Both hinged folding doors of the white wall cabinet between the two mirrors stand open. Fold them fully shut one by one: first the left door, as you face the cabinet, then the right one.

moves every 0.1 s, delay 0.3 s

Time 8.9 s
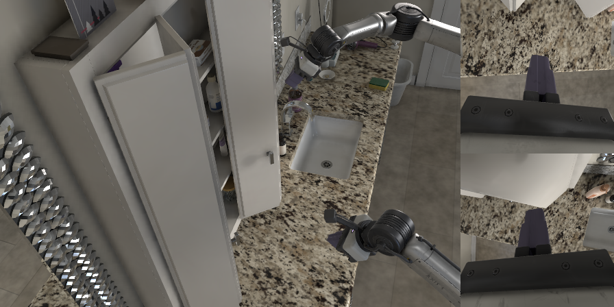C543 R525706544434575496506511599000e627684584 L534724397443569545554490584000e624719333

L456500499507502511500
L457499499506501510500
R500500500 L454500502506501509500
L451499505505502508500
L450499508504502506500
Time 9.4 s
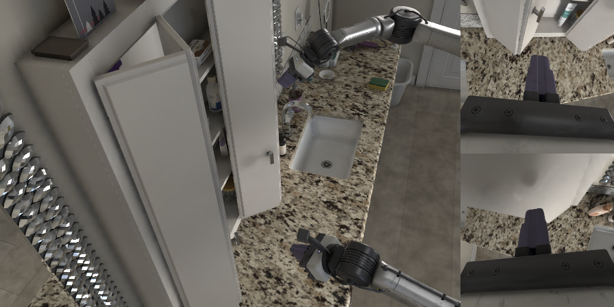C543 R521706543428569494503511599000e626685583 L510725395433547557561491579000e615722339

L449499509504501505500
L450498511503500504500
L452498513502500502500
L457498513501500501500
L465499514
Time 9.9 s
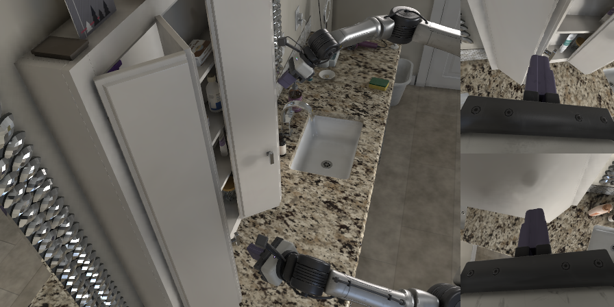C543 R520706543428569494503511599000e626685583 L483725399430535562564492576000e593733362

L476499513
L485499510500499500500
L493499505
hold
hold
